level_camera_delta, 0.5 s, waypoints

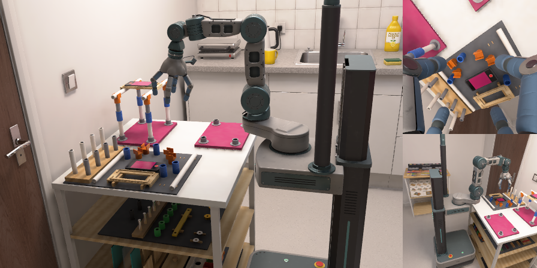R -153 486 1639, -20 98 8, -12 6 -99, 104, tips 0 -60 157, 63 0 158, 0 63 158, -63 0 158. Base. Camera 1578, -2 38 93, 100 6 0

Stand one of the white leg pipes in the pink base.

R382546483509476508457t500523500i478500500m500478500r522500500 B500500500
